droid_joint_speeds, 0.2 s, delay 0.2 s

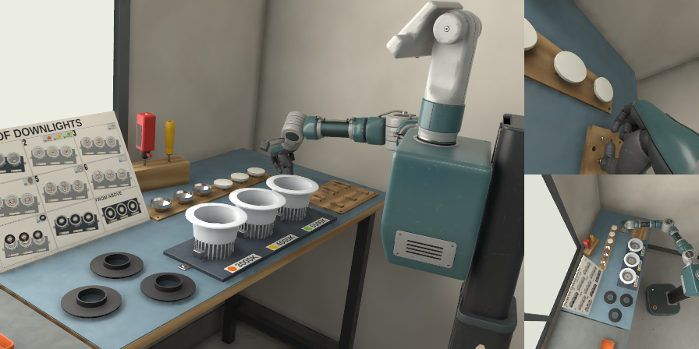R joints 63 75 -70 70 47 -62 41, 520 -648 28, -21 -24 -95, 77 -64 -1, 7, tips 17 31 106, 18 63 108, 6 43 74, -10 40 66, -22 39 59. Torso joints 642. Base. Camera 1 1110 664, 30 -89 -33, -93 -35 9

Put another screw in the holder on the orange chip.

[0.00, 0.00, 0.00, -0.01, 0.00, 0.00, 0.00, 0.92, 0.000, 0.000, 0.000, 0.000, 0.000, 0.000, 0.000, 0.000, 0.000, 0.000, 0.000, 0.000, 0.000, 0.000, 0.000, 0.000, 0.000, 0.000, 0.00]
